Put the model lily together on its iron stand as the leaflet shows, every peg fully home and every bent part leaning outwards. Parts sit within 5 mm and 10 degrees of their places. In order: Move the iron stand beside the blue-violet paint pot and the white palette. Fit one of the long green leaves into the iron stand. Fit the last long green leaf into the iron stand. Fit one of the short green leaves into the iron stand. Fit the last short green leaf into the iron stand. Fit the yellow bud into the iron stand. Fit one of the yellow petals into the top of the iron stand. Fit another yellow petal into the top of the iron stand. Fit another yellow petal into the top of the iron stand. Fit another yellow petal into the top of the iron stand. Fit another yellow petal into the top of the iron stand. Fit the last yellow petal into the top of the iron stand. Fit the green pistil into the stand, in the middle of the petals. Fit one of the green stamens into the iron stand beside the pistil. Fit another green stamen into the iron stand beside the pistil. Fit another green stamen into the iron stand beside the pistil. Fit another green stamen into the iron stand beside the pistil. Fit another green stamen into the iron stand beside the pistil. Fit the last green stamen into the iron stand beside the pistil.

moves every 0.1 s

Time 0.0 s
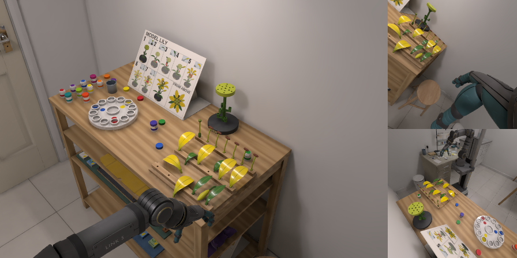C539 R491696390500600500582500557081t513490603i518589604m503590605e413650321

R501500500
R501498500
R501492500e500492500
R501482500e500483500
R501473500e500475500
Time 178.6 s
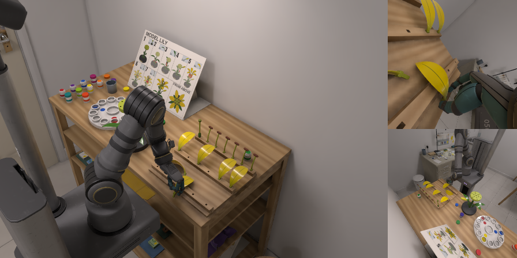C539 R475744464488598487571499429009t518521605i518559606m505526571e460634442

Rm500500498
hold
Rm500501499
Rm500501499
Rm500501499
Rm500500498
Rt499506500i501497500m500500498
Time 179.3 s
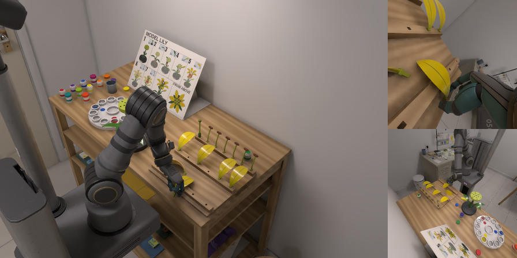C539 R475745464488599487571499429009t518521605i518559606m505527568e461634442

Rt499508499i501494499
Rt500509499i501494499m500501499
Rt501509498i500494498m500501498
Rt501508498i499494498
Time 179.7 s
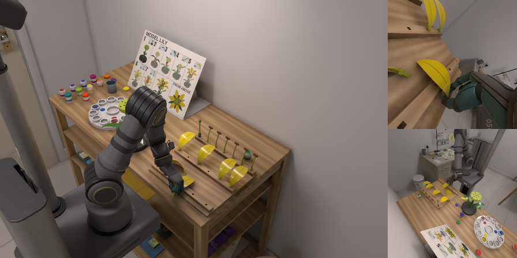C539 R475745464488599487571499429000t518531604i519553604m505528566e461634442

Rt501508498i499494498m500501498
Rt501509497
Rt502509497i499494498
Rt502509497
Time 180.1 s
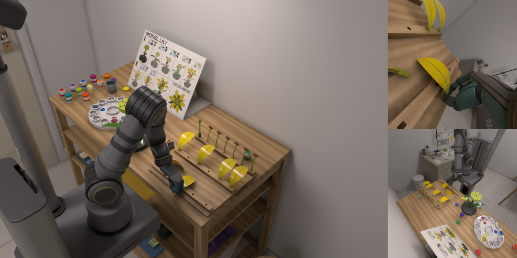C539 R475745464488599487571499429000t519534603i518552604m505529564e461634442

hold
Ri500494498
hold
hold
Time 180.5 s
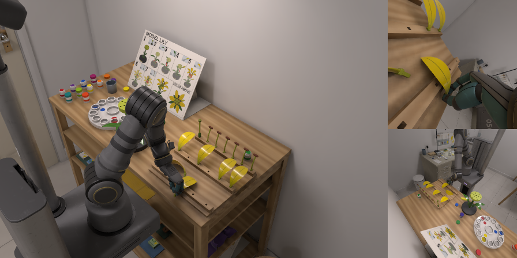C539 R475745464488599487571499429000t519535603i518552604m505529564e461634442

R501491500
R501481500
R500473500
R500470500
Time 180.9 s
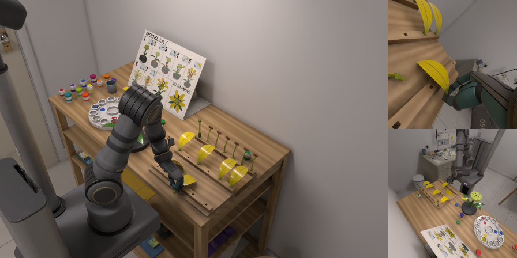C539 R475740464489599487571499429000t519535603i518552604m505529564e458632440

R500471500
R501474500
R501481499
hold
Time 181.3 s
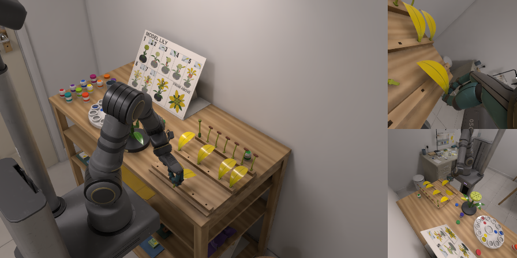C539 R475732464489599487571499429000t519535603i518552604m505529564e449627437

hold
hold
hold
R500491508500497498500
R498482517499494496500
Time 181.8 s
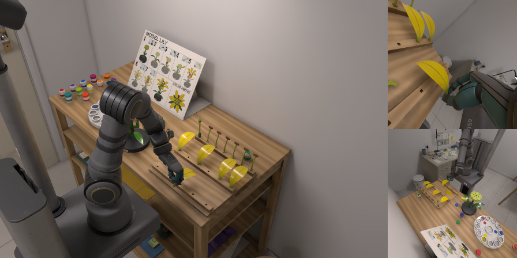C539 R475731464489599487571499429000t519535603i518552604m505529564e447627436

R497472529497489494500
R495467539496485492500
R493462551495481490500
R491460560495477489500
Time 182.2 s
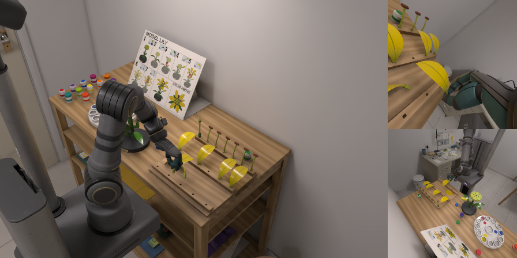C539 R474722475499598483580491440000t519535603i518552604m505529564e445626438

R488459567495473490500
R487459570496470491500
R484460571497468493500
R481462572499466495500
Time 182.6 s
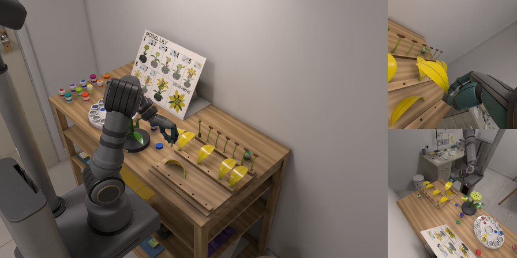C539 R471709496514597480592480468000t519535603i518552604m505529564e447629444

R478464571501464498500e503506516
R475466570503462501500e501504510
R471468565505460504500e499501503
R468470561507459506500
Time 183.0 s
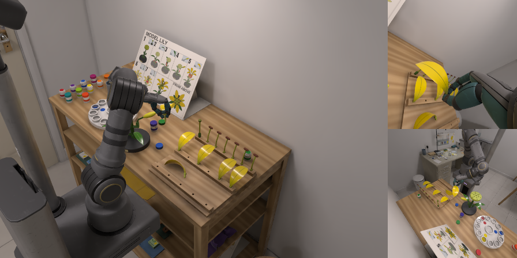C539 R464699518521597488598480505000t519535603i518552604m505529564e448630449

R464473554509459508500
R462476547510460511500
R458479539512461514500
R456482532514461516500e503494477
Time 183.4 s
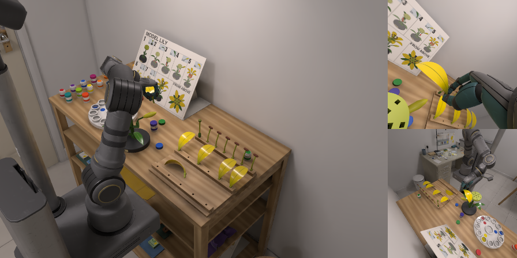C539 R452691535512599505589487544000t519535603i518552604m505529564e447629445

R453486524515463518500
R451490516516464520500
R452494509516467520500
R455499503516470520500
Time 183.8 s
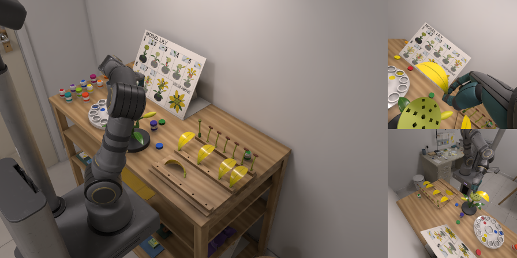C539 R436688542488597521568493573000t519535603i518552604m505529564e451628438

R462506499514476517500
R471512498511482514500
R481518497507489510500
R490520498503493506500
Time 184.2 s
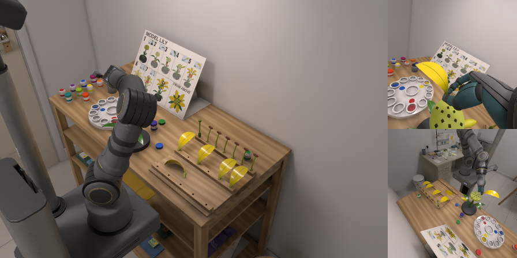C539 R425690542469591528551491585000t519535603i518552604m505529564e457630435

R496516498
hold
hold
hold
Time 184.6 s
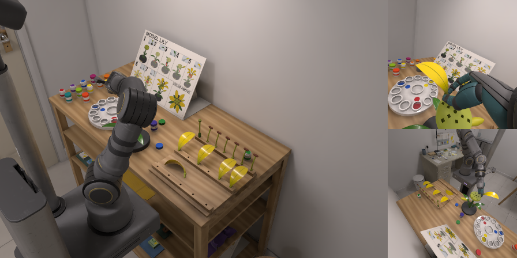C539 R424694542465590528549492587000t519535603i518552604m505529564e457630436

hold
R502503498503501504500
R502506496505501507500
R502507495
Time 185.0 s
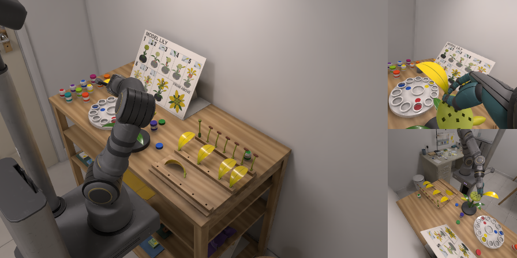C539 R424695541462587531550491586000t519535603i518552604m505529564e456630435

R501506497503500504500
R501505499
hold
R502503501
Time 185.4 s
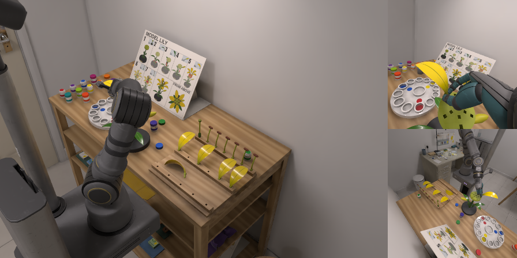C539 R424697541460586533550491586000t519535603i518552604m505529564e454629434

R502503501
R502503501
R501502500
hold
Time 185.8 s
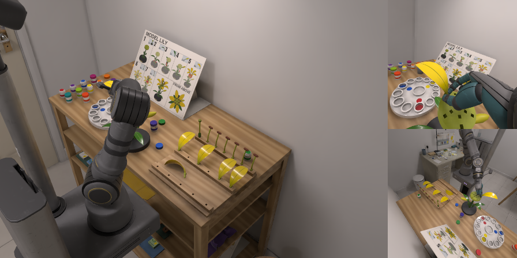C539 R424698541460586533550491586000t519535603i518552604m505529564e453628434

R501501499
hold
hold
hold
R501501500
